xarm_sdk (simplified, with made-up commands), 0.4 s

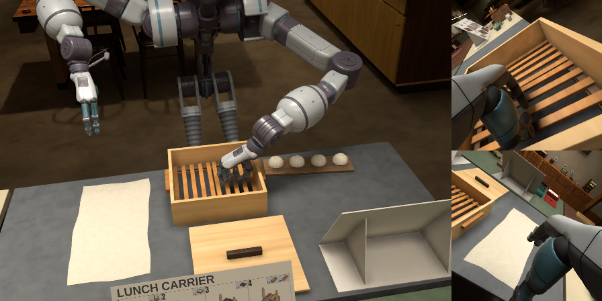R 494 -488 270, 0 0 -100, 100 0 0, 119, tips 21 -14 152, 30 130 154, 6 130 155. L 672 -28 32, -2 -2 -100, 2 100 -2, 3, tips 23 -40 134, 27 -70 136, 9 -56 79. Base. Camera 2046 -291 1125, -82 14 -56, 20 98 -4
right.set_servo_cartesian([494.1, -488.2, 269.8, 180.0, 0.0, 90.0])
right.set_gripper_position(850)
right.move_thumb(21.3, -13.5, 151.9)
right.move_index(30.0, 129.6, 153.6)
right.move_middle(5.7, 130.3, 154.5)
left.set_servo_cartesian([672.0, -28.1, 32.0, -179.1, -0.9, 178.6])
left.set_gripper_position(18)
left.move_thumb(23.2, -40.2, 133.7)
left.move_index(27.3, -70.4, 136.1)
left.move_middle(9.0, -55.9, 78.8)
base.move(0.0, 0.0, 0.0)

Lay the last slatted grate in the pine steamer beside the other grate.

right.set_servo_cartesian([493.7, -488.2, 269.9, 179.9, 0.0, 90.0])
left.set_servo_cartesian([671.6, -27.9, 29.5, -179.3, -0.9, 178.5])
left.set_gripper_position(44)
left.move_thumb(23.3, -37.8, 134.0)
left.move_index(27.3, -72.4, 136.3)
left.move_middle(9.0, -55.5, 78.8)
